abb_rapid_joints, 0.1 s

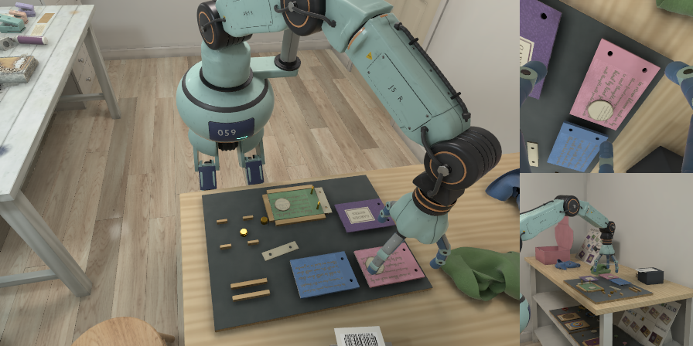R joints -24 52 56 -4 65 29, 585 262 70, -1 0 -100, 100 -8 -1, 130, tips 0 -74 146, 63 37 147, -63 36 147. Torso joints 260. Base. Camera 848 -93 615, -68 16 -72, 19 98 4
MoveAbsJ [-23.5,52.0,56.0,-3.8,64.7,29.4], vmax, fine, tool0;
g_MoveTo 130.2;
Set_thumb [0.0,-73.8,146.5];
Set_index [63.1,36.8,146.8];
Set_middle [-62.9,36.2,146.8];
Set_torso [259.9];
Set_base [0.0,0.0,0.0];

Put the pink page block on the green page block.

MoveAbsJ [-24.0,56.1,47.9,-4.2,68.4,26.2], vmax, fine, tool0;
g_MoveTo 130.1;
Set_thumb [0.0,-72.9,146.2];
Set_index [62.7,36.4,146.6];
Set_middle [-63.2,36.4,146.7];
Set_base [-0.2,-0.2,0.0];
